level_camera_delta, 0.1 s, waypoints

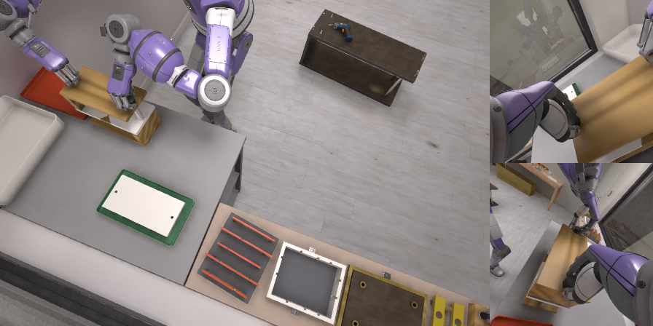R -563 729 584, 0 100 1, 83 0 -56, 24, tips 16 28 124, 22 66 125, 4 67 126, -13 61 121. L -358 728 493, 0 100 0, 36 0 93, 23, tips 15 -27 124, 22 -65 126, 4 -67 126, -13 -59 122. Base. Camera 1721, 3 94 35, 100 -3 0

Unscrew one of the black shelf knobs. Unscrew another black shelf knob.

R500500501500516501504t500498500i500502500m500503500r500503500 L500499501500516500504t500503500i500498500m500497500r500497500 B500500500
